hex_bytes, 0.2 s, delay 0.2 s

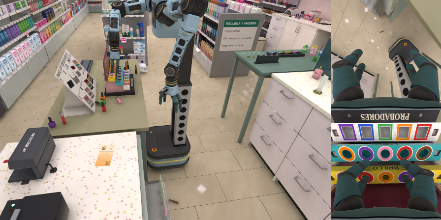R -340 576 1296, -8 100 -2, 17 0 -99, 63, tips 18 -42 132, 19 38 132, -19 44 132, -19 -45 132. L 44 624 926, 0 100 0, -76 0 65, 100, tips 18 58 131, 19 -58 131, -19 -57 131, -19 58 131. Base. Camera 1610, 2 58 81, 100 -3 0

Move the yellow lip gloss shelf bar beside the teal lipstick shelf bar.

8008008008008008004A280080080080080080080080F8088007EF8078008008008008008001B6800800800800800800800800800800800800800800800
